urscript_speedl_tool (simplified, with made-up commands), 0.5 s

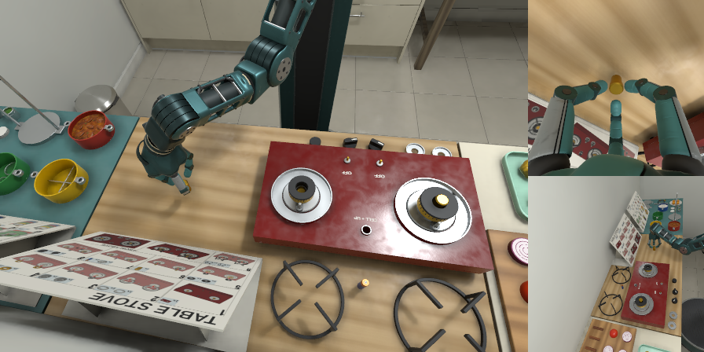R -260 601 339, 0 100 0, 100 0 1, 31, tips 0 -24 152, 21 12 152, -20 12 152. Base. Camera 654, -7 87 49, 100 8 0

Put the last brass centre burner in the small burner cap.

speedl(in_tool([0.000, 0.001, 0.023, 0.00, 0.00, 0.00]), a=5)
rq_move(243)
set_thumb([0.000, 0.017, -0.003])
set_index([-0.017, -0.009, -0.004])
set_middle([0.015, -0.009, -0.005])
set_base([0.000, 0.000, 0.000])
